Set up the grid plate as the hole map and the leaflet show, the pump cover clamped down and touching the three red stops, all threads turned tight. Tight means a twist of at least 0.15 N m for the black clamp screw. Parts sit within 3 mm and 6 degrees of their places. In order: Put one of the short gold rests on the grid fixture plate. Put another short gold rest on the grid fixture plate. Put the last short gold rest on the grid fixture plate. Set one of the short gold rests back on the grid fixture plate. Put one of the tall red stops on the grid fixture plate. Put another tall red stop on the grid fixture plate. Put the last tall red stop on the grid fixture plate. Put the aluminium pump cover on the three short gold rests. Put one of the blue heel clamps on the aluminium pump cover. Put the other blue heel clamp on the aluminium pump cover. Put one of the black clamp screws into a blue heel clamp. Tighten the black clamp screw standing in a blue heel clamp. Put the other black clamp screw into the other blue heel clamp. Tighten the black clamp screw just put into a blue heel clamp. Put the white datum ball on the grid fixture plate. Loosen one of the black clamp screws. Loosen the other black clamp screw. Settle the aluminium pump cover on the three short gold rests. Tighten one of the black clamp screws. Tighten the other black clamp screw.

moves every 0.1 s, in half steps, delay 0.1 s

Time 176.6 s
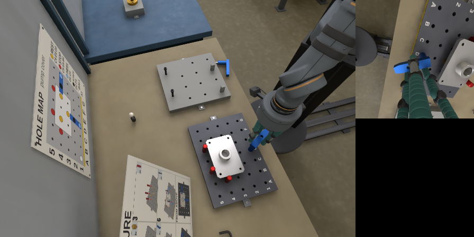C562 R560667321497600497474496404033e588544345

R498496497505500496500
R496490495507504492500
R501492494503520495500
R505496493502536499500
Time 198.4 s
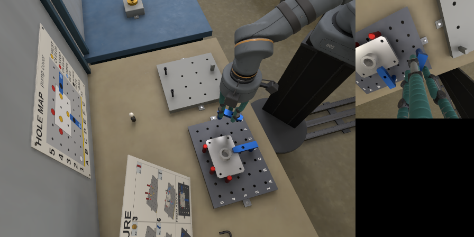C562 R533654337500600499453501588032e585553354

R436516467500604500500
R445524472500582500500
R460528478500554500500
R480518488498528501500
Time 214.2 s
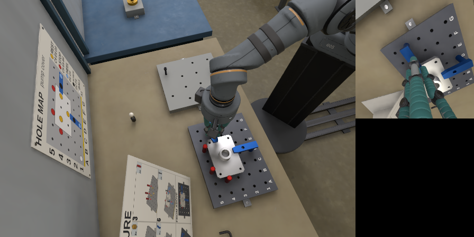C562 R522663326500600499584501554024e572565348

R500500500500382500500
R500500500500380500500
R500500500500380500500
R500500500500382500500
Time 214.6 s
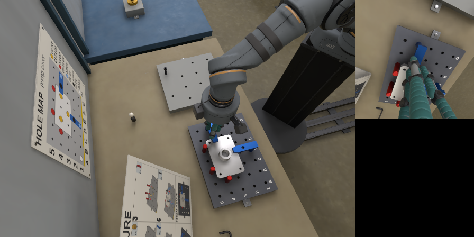C562 R522663326501600499511501599024e569563349

R500500500500382500500
R500500500500382500500
R500500500500382500500e497496502
R500500500500382500500
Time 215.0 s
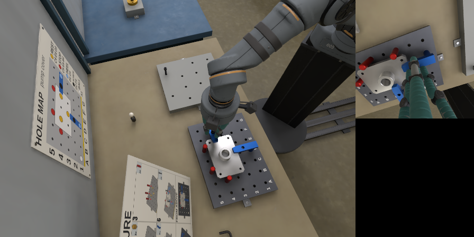C562 R522663326501600500430500571024e568561350

R500500500500382500500
R501500502500382500500
R498500501500382500500
R500500500500382500500
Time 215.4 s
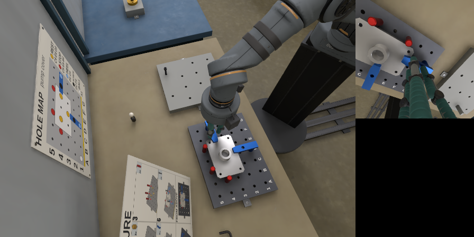C562 R522663326500600501400501491024e566560350

R500500500500382500500
R500500500500382500500
R500502500500382500500
R500502500500390500500
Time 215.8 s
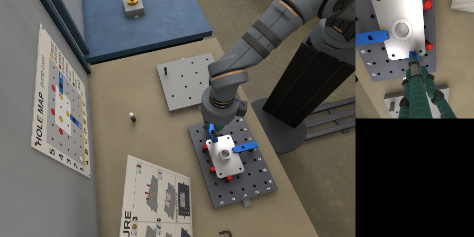C562 R522663326500600501444500417024e565559352

R500502500499430498500
hold
R500500500500496500500
hold
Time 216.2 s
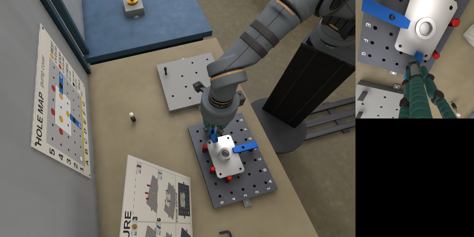C562 R522663326500600500483500401024e564559353

R502500499500500500475
hold
hold
hold
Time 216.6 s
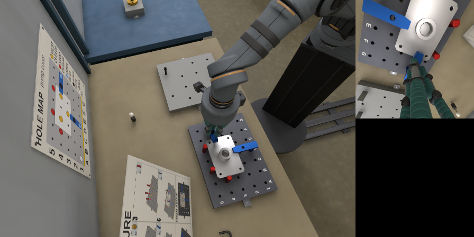C562 R522663326500600500483500401013e564558353

hold
hold
hold
hold
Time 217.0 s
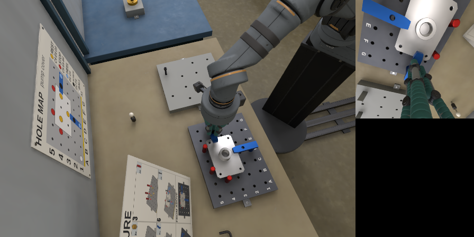C562 R522663326500600500483500401012e564558353

hold
hold
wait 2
R500500500500508500500
R500500500500550500500
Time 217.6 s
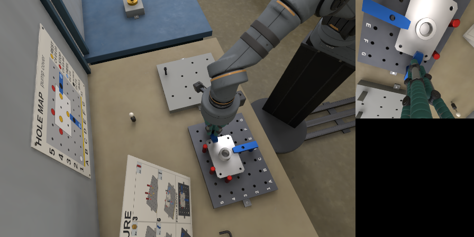C562 R522663326500600500482500402012e564558353

R500500500500594500500
R500500500500614500500
R500500500500618500500e510506490
R500500500500618500500
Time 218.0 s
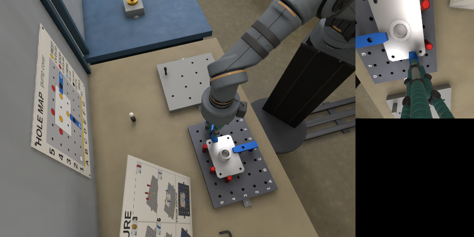C562 R522663326500600500424500435012e565559352

R500500500500618500500
R500500500500618500500
R500500500500620500500
R500500500500620500500
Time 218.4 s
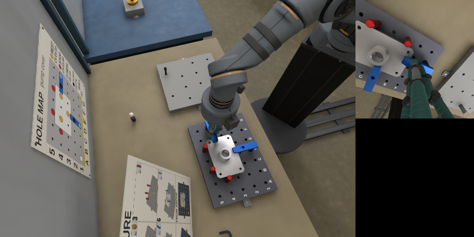C562 R522663326500600500401500517012e567560350

R500500500500618500500
R500500500498618501500
R500500500498618501500
R500500500499618498500
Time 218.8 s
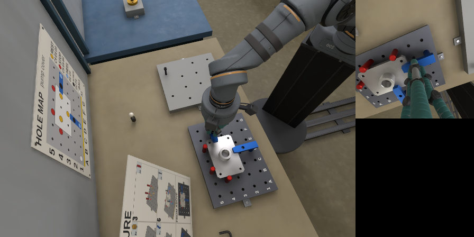C562 R522663326500600500451500587012e568561349

R500500500499618498500
R500500500500618500500e512514493
R500500500500618500500
R500500500500618500500
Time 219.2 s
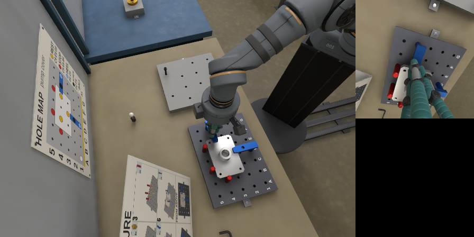C562 R522663326500600500536500593012e570563348

R500500500500620500500
R500500500500618500500
R500500500500618500500
R500500500500618500500
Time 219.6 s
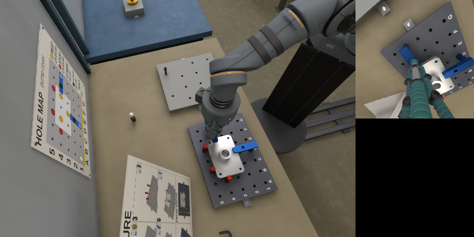C562 R522664326500600500595500531012e572566348

R500500500500618500500
R498500501500618500500
R498500501500620500500
R500500500500620500500
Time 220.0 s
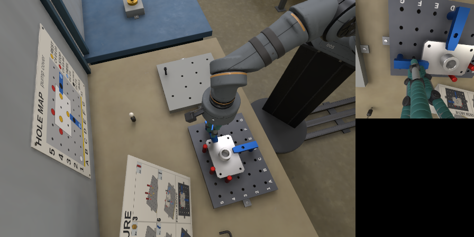C562 R522664326500600500584500446012e573568347

R500500500500610500500e505518496
R500500500500568500500
R500500500500524500500
hold
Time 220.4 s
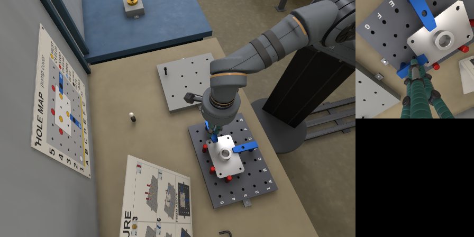C562 R522664326500600501535501406012e574572346

hold
R500498500500500500512
R500498500500492500500
R500498500500452500500
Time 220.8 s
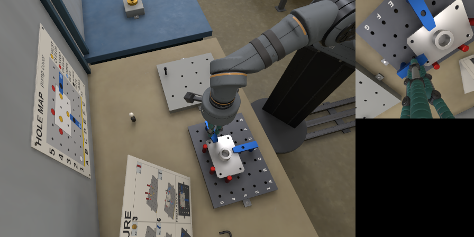C562 R522663326500600501535501406017e574571346

R500498500500406500500
R500498500500384500500
R500498500500382500500
R500500500500382500500
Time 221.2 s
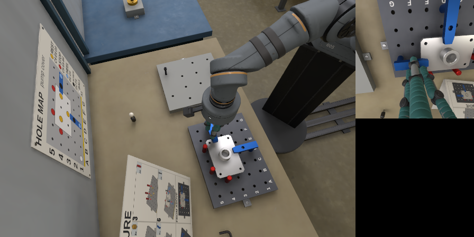C562 R522663326500600501586501449024e573569347

R500500500500382500500
R500500500500382500500
R500500500500382500500
R500500500500382500500e494494502
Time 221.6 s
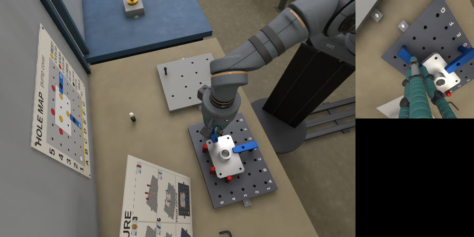C562 R522663326499600500594500534024e572566347

R500500500500382500500
R502500499500382500500
R500500500500382500500
R498500501500380500500
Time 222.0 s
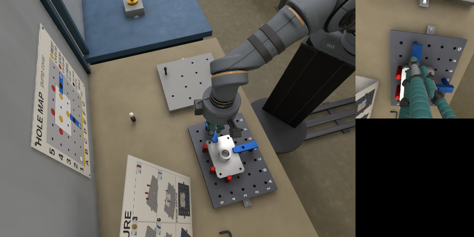C562 R522663326499600500533500594024e571564348

R498500501500380500500
R500500500500382500500
R500500500500382500500
R500500500500382500500
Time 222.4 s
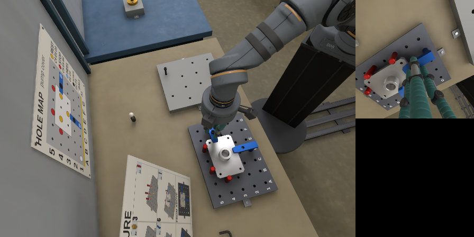C562 R522663326500600500447500585024e569561349

R501500502502382499500
R500500500502382499500
R500500500500382500500
R500500500500382500500
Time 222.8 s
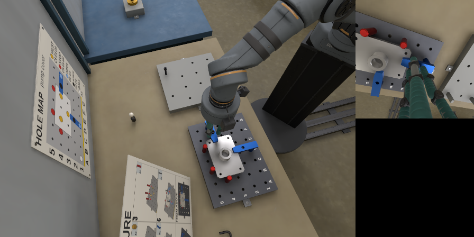C562 R522663326500600500401500513024e567560350

R500498500500382500500
R500500500500382500500
R500502500500382500500
R500502500500382500500
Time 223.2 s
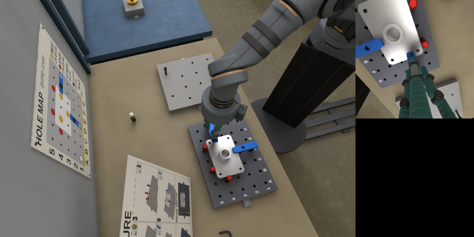C562 R522663326500600500427500431024e565559352

R500502500500390500500
R500502500500430500500
hold
hold
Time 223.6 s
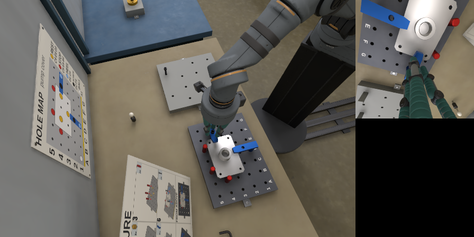C562 R522663326500600500483500401024e564558353

hold
R498500501500500500476
hold
R500500500
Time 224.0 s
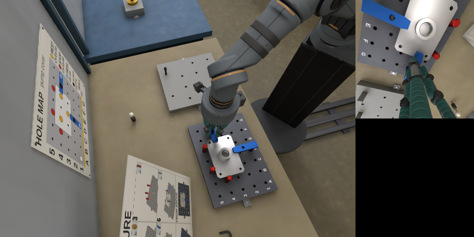C562 R522663326500600500483500401020e564558353

hold
hold
hold
hold
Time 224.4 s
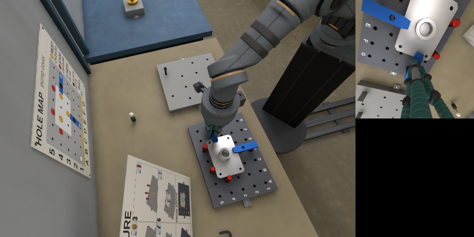C562 R522664326500600500483500401012e564558353

hold
hold
hold
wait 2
R500500500500508500500
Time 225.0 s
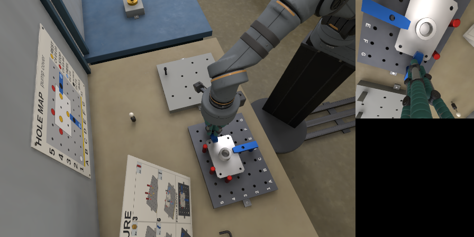C562 R522664326500600500483500401011e564558353

R500500500500550500500e507502492
R500500500500594500500
R500500500500614500500
R500500500500616500500
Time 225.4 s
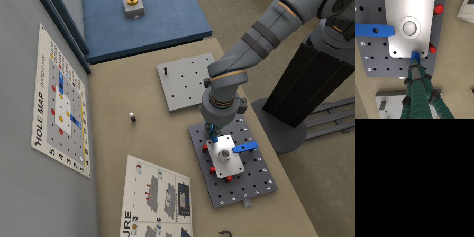C562 R522664326500600500440500420011e565559352

R500500500500618500500
R500500500499620498500
R500500500499618498500
R500500500500618500500
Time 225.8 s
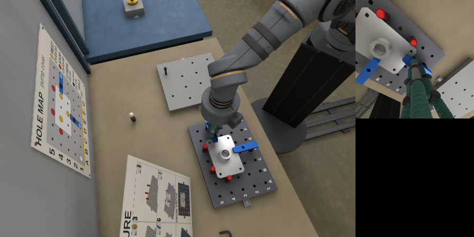C562 R522664326501600500400501496011e566560351

R500500500500618500500
R500500500500618500500
R500500500500618500500e514512492
R500500500500620500500
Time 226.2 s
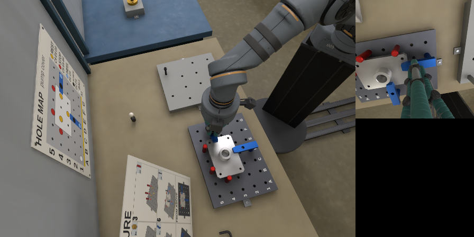C562 R522664326500600500433500574011e567561350

R500500500500618500500
R500500500498618501500
R500500500498618501500
R500500500500618500500
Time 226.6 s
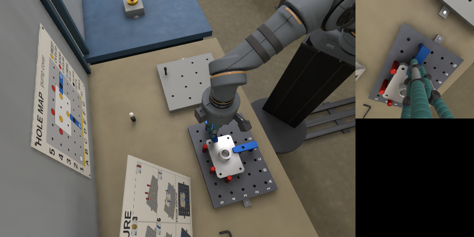C562 R522664326500600500515501599011e570563348

R500500500500618500500
R500500500500618500500
R500500500500620500500
R500500500500620500500
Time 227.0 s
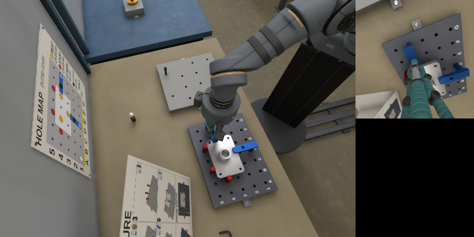C562 R522664326500600500586500551011e571565348

R500500500500618500500
R500500500500618500500
R500500500500618500500
R500500500500618500500
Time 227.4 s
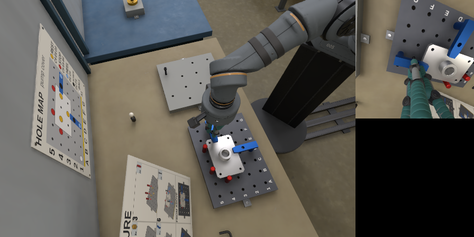C562 R522664326500600500594500465011e572568347

R500500500500618500500e508520497
R500500500500610500500
R500500500500570500500
hold
